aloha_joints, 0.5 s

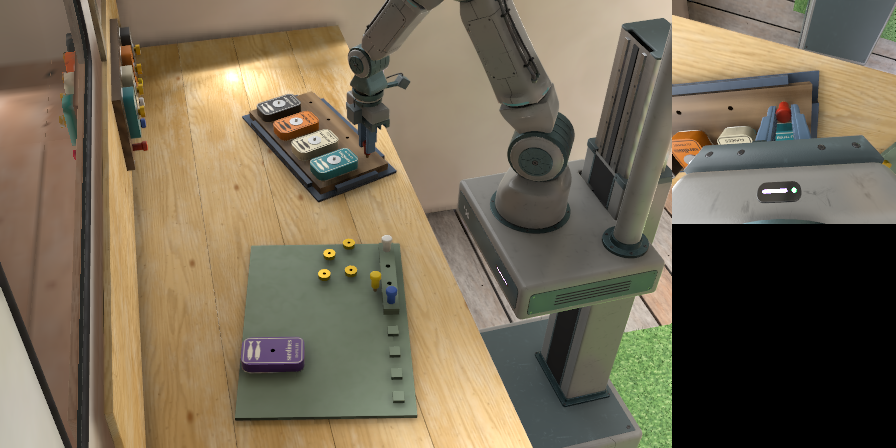R joints 35 23 -16 124 12 34 -76, 340 -299 60, 0 1 -100, -28 96 1, 20. Torso joints 489. Base. Camera 767 1180 1174, -17 -73 -66, -97 24 -1
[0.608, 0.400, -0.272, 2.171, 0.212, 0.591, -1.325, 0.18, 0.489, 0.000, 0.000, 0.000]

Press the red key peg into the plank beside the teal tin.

[0.629, 0.455, -0.248, 2.171, 0.235, 0.541, -1.343, 0.10, 0.489, 0.000, 0.000, 0.000]
